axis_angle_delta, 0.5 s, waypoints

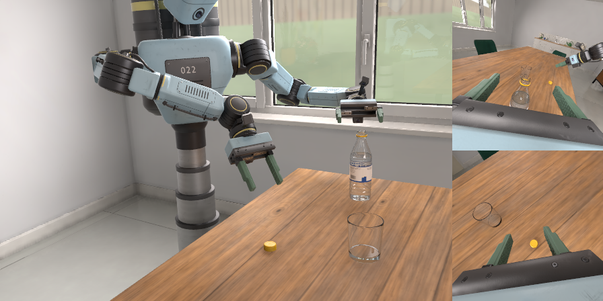R 529 115 931, 69 18 -71, 25 -97 0, 64. L 268 496 995, 90 -41 -13, -41 -91 0, 110. Camera 1469 -148 1295, -94 17 -28, 20 98 -6

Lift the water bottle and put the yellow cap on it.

right position: 0.0 0.0 -11.1; rotation: -0.93 -0.36 0.06 0.1
left position: 0.0 0.0 -11.1; rotation: -0.84 0.55 -0.03 0.1
